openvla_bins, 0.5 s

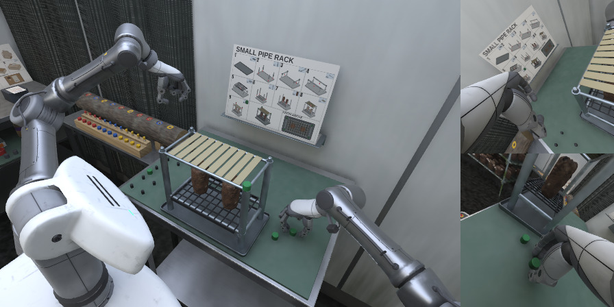R 212 257 868, -4 80 60, -85 -34 40, 33, tips 15 26 134, 26 75 135, 7 76 136, -11 43 71. L -195 -178 902, -4 80 60, -87 26 -41, 20, tips 16 -25 122, 17 -76 124, 7 -47 80, -11 -43 71. Base. Camera 745, 4 -80 -60

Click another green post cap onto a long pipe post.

128 128 128 128 128 128 44 129 134 128 128 122 128 128 119 127 128 128 128 128 128 128 128 128 128 49 128 128 128 128 128 128 128 128 128 128 128 128 128 128 128
